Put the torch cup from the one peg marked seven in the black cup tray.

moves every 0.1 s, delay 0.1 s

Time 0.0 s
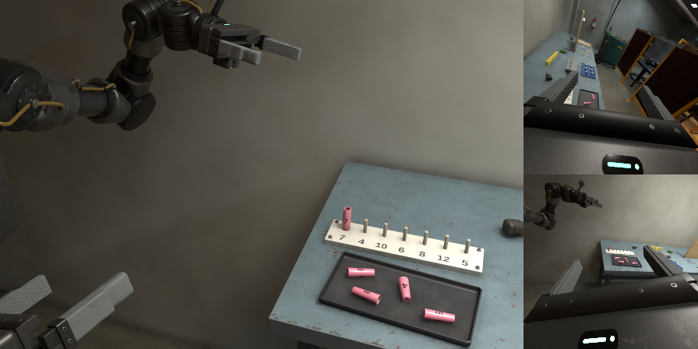C531 R459595359549507587581461457110e395634267 L508584484580507441444477421110e426630545

hold
L504507498
L510519496
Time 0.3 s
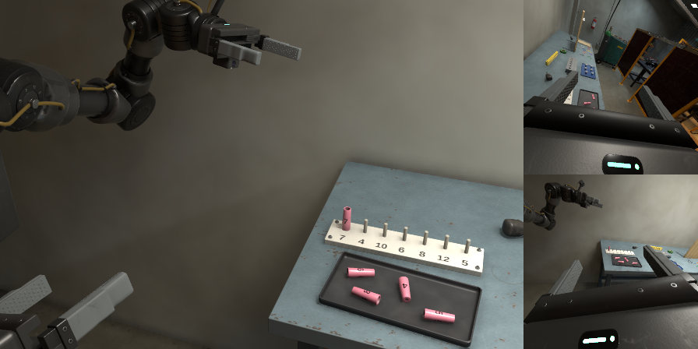C531 R459595359549507587581461457110e395634267 L508584484580507441444477421110e426630545

L518533494
L524543493500500500486
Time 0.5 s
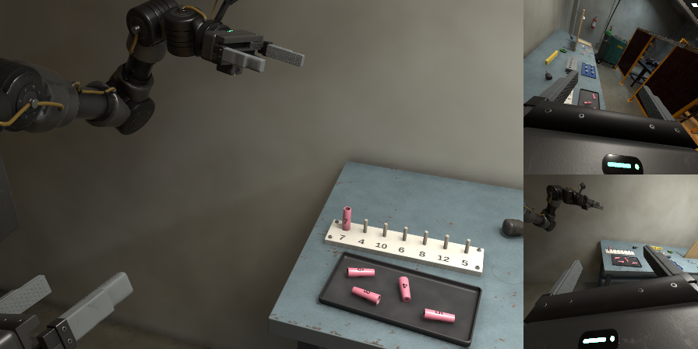C531 R459595359549507587581461457110e395634267 L510588483580507441443478421110e426632545

L527549492500499501500
L525549493501498503491
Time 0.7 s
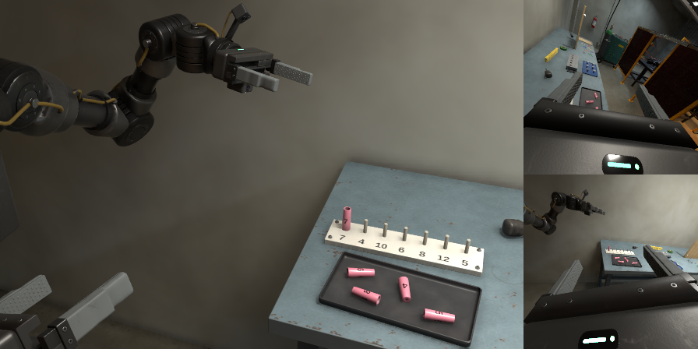C531 R459595359549507587581461457110e395634267 L515597482580507441443477421096e425638542

L521544496504495506500
L517538499507492511492
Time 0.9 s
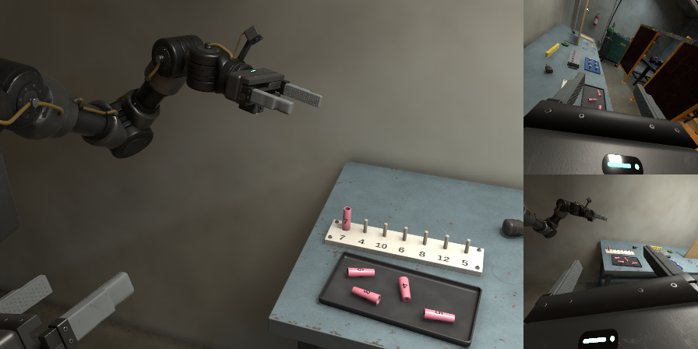C531 R459595359549507587581461457110e395634267 L520606480581510442445477420087e425643538

L513533501508490514500
L511531502508489516492
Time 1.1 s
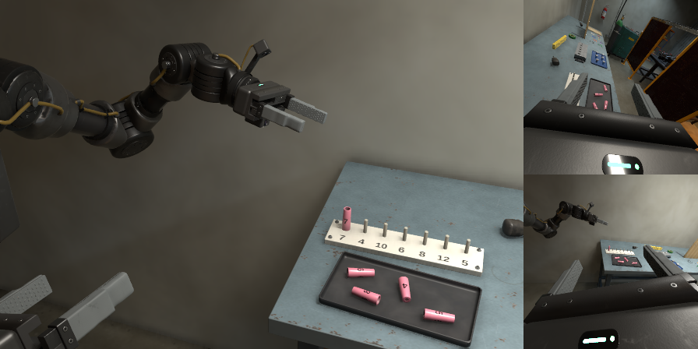C531 R459595359549507587581461457110e395634267 L523614480583519447452477416079e426643538

L509532503509489516500
L509532505509489517492
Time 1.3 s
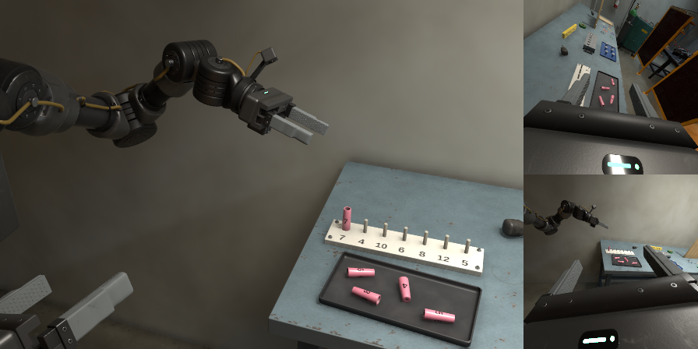C531 R459595359549507587581461457110e395634267 L525620480584530455460477411071e428638540

L506532508509489516500
L504532510509489516492
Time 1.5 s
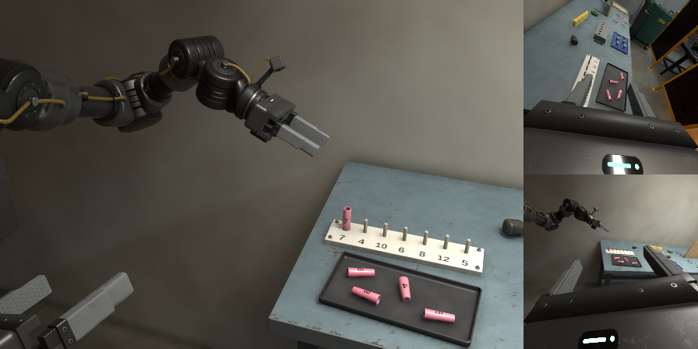C531 R459595359549507587581461457110e395634267 L527626481583542463469478407063e431631543

L503531511509489515500
L504527510508490514500
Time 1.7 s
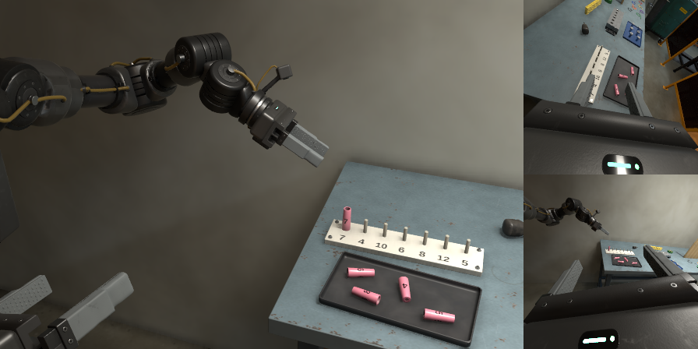C531 R459595359549507587581461457110e395634267 L528632483580552471478481404055e434623545

L504525509507491513491e524459499
L505523509507492513500e528483490
